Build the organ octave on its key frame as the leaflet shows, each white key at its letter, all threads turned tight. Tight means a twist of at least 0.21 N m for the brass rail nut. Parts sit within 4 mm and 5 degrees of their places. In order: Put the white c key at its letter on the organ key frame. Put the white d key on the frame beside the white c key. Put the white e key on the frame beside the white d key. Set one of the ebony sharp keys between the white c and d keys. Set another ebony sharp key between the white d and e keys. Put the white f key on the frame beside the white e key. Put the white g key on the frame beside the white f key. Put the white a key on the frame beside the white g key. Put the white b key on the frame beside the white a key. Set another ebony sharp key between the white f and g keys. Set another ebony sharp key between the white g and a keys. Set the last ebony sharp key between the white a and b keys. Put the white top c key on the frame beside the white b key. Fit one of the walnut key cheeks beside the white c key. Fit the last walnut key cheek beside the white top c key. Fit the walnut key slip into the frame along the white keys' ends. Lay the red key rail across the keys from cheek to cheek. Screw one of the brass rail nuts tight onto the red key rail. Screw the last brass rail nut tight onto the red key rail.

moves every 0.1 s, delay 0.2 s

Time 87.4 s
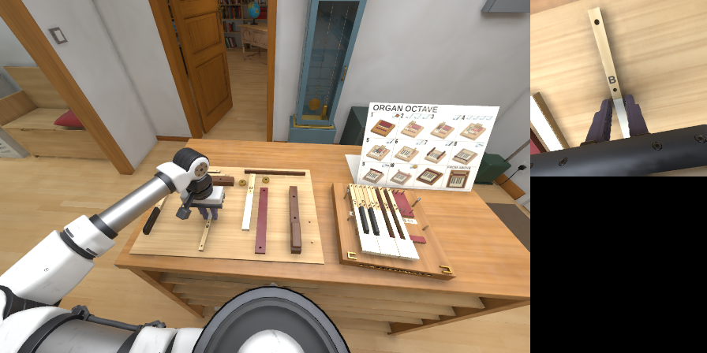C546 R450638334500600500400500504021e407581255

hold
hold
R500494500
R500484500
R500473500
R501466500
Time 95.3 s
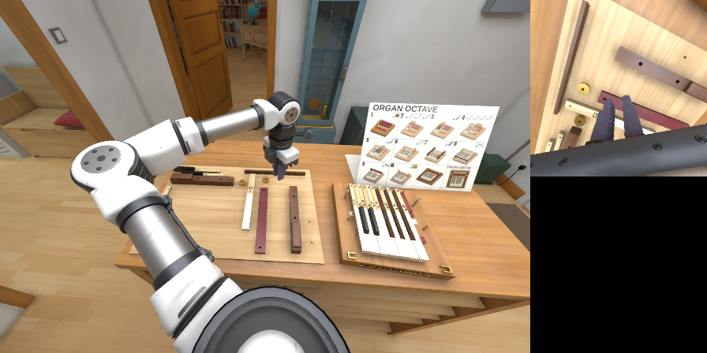C546 R506614358500600501557501418013e433559305

R440500519500515501500
R440501520500515500500
R440501519500515500500
R439500519500515501500
R440500519501515501500
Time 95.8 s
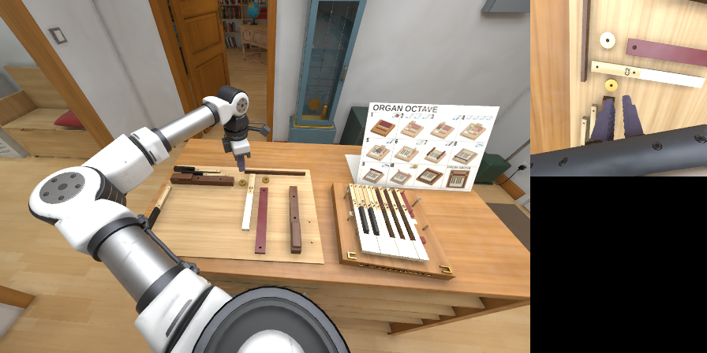C546 R471614369501600500531500405013e423564294

R441501519501514501500
R442503519500514501500
R447509517500513501500
R456519514500511501500
R469524510500508501500
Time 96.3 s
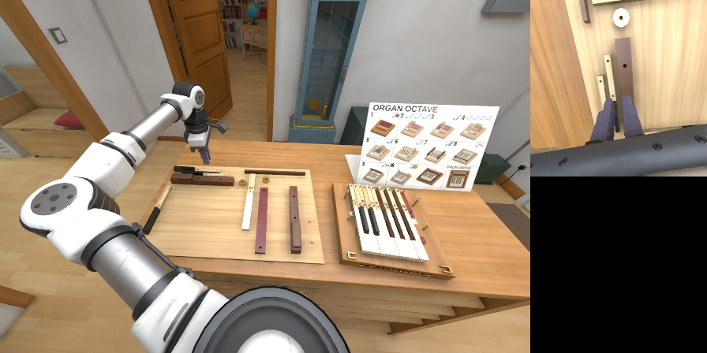C546 R440615379500600500506500400013e420566291

R485523506
R495517503
R499511501501501500500
R500506501
hold
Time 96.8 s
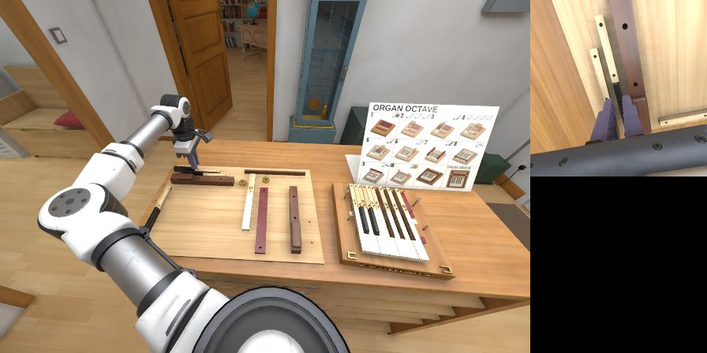C546 R429625382499600500496500400013e420572292

hold
R500500500
hold
R501503500
R502508500500499500500
R502512501
R501513500
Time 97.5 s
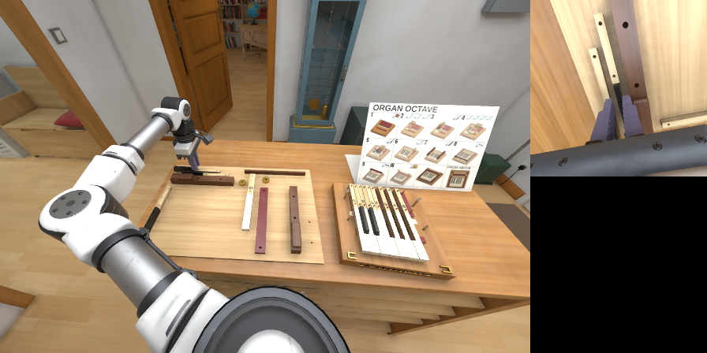C546 R429626383500600501496501400013e420573292

R501513500
R501512500
R501509500500500500487
R500504500
hold
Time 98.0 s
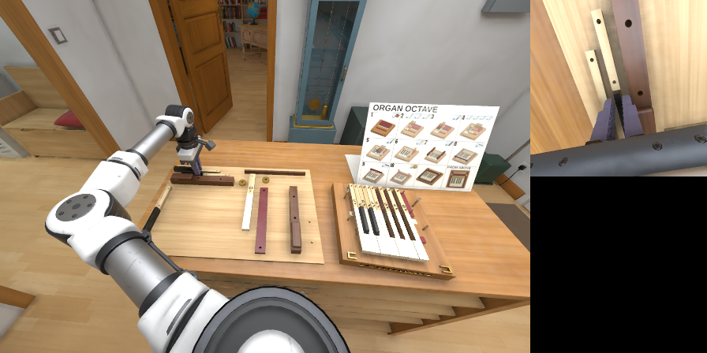C546 R430633383500600501497501400013e420576292

hold
hold
hold
R500494500
R500484500
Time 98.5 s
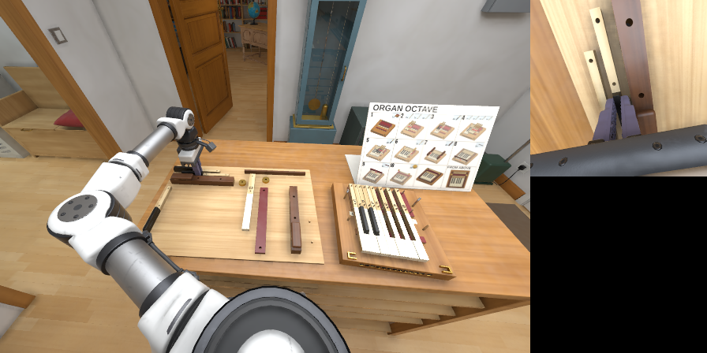C546 R430634383500600501497501400009e420576292

R500473500
R501466500
R507463498500498500500
R516462495500496500500e502484500
R529469490500492500500
